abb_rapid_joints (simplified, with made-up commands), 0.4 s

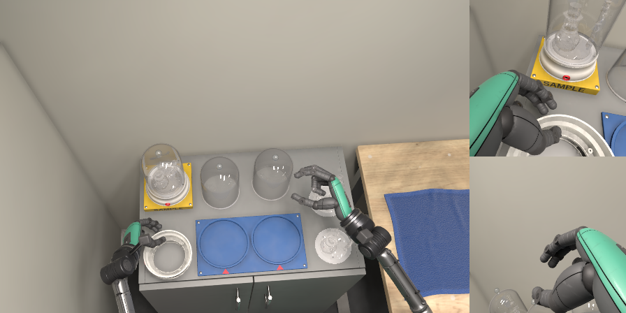R joints 11 21 -16 118 30 -21 59, 542 -55 319, 47 87 -18, 84 -36 41, 36, tips 15 21 125, 24 72 125, 7 72 125, -10 40 66, -22 39 60. L joints 26 33 -7 69 63 -54 17, 595 314 57, 8 -64 -77, -96 -26 12, 24, tips 15 -27 124, 24 -66 125, 6 -66 125, -10 -40 66, -22 -39 60. Torso joints 319. Camera 136 219 1406, 43 -12 -90, -25 -97 1
T_ROB_R: MoveAbsJ [10.8,20.6,-16.3,117.8,30.0,-21.2,59.3], v10, fine, tool0;
T_ROB_R: g_MoveTo 35.7;
T_ROB_R: Set_thumb [15.0,21.4,124.6];
T_ROB_R: Set_index [23.5,72.0,125.1];
T_ROB_R: Set_middle [6.7,72.2,125.3];
T_ROB_R: Set_ring [-10.4,39.8,66.1];
T_ROB_R: Set_little [-21.6,39.4,59.7];
T_ROB_L: MoveAbsJ [26.1,32.8,-7.4,69.5,63.0,-54.1,16.7], v10, fine, tool0;
T_ROB_L: g_MoveTo 23.6;
T_ROB_L: Set_thumb [14.7,-27.5,124.0];
T_ROB_L: Set_index [23.9,-65.8,125.2];
T_ROB_L: Set_middle [6.3,-66.3,125.1];
T_ROB_L: Set_ring [-10.1,-40.4,66.3];
T_ROB_L: Set_little [-21.6,-39.3,59.8];
Set_torso [318.8];

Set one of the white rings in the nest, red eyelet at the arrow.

T_ROB_R: g_MoveTo 36.1;
T_ROB_R: Set_thumb [15.2,21.5,124.0];
T_ROB_R: Set_index [22.8,72.3,125.3];
T_ROB_R: Set_middle [6.8,72.4,125.4];
T_ROB_R: Set_ring [-10.5,39.9,66.1];
T_ROB_R: Set_little [-21.3,39.5,59.7];
T_ROB_L: g_MoveTo 10.2;
T_ROB_L: Set_thumb [14.8,-33.7,124.0];
T_ROB_L: Set_index [23.9,-57.8,125.2];
T_ROB_L: Set_middle [6.3,-58.0,125.2];
T_ROB_L: Set_ring [-10.1,-40.4,66.4];
T_ROB_L: Set_little [-21.1,-39.3,59.0];
